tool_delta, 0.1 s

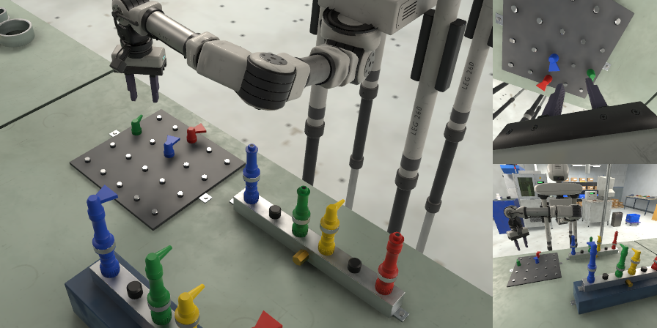R -237 825 1139, 1 100 -2, -99 1 13, 41. Base. Camera 966, 0 67 74, 100 0 0

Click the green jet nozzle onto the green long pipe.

R477531534499500499500 B500500500
